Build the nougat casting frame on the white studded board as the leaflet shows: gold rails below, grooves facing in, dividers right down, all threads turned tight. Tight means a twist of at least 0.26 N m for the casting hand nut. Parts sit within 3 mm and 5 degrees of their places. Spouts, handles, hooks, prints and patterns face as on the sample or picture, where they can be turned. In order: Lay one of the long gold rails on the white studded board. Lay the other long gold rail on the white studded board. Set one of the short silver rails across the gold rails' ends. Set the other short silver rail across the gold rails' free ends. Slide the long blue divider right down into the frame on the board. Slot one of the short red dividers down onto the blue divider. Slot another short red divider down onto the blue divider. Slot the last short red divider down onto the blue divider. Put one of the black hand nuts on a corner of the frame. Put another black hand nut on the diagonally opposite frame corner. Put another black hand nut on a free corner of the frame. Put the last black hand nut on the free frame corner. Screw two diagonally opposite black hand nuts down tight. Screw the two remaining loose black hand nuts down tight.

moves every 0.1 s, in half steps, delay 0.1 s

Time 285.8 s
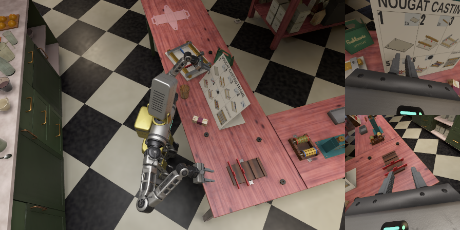C561 R558840326585553495494500400046e458837287 L574848537581558488485500401015e486873533

L508466391499526498500
L500468391499524498500
L496470391499524498500
L491472391499524498500
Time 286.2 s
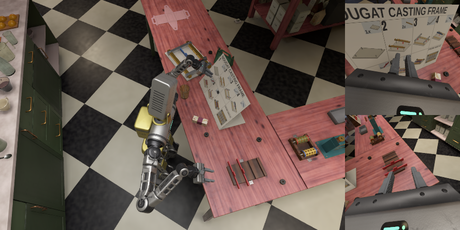C561 R558840326585553495494500400046e458837287 L575841514578557473467500406015e492869536

L488474389499522498500
L485474388499522498500e525468515
L483474389499522498500e528460516
L482474392499522498500e534454515
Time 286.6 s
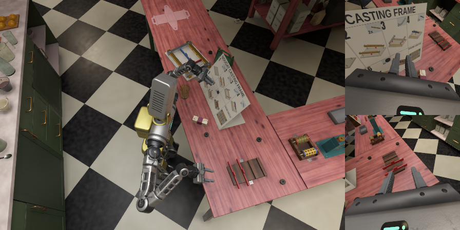C561 R558840326585553495494500400046e458837287 L572835490573556461452500412015e498862539

L484474391497522499500
L483476389497522499500
L483474389499520498500
L481474390499520498500
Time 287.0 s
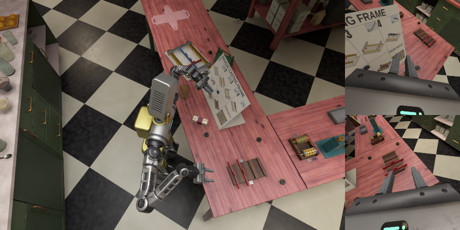C561 R558840326585553495494500400046e458837287 L568830466567555449439500420015e508848541

L481474390497522499500
L482474392496522498500
L485476400498520497500
L486480413499518498500
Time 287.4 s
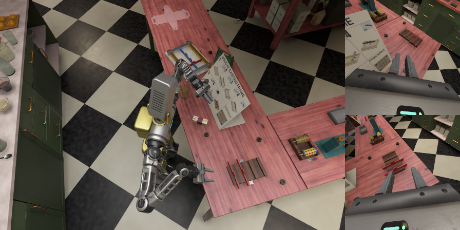C561 R558840326585553495494500400046e458837287 L564825443559554440428500430015e519828539

L491484438497514499500
L495488461497508499500e524468481
L499494482e514488492
hold
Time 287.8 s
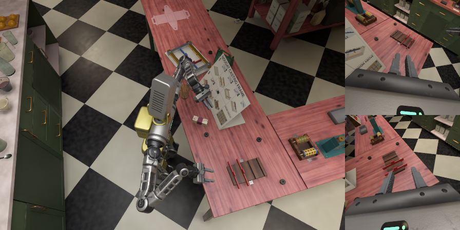C561 R558840326585553495494500400046e458837287 L563822433554553435424500435015e524819535

L500498500
hold
B500500499
B498500490
B495500473
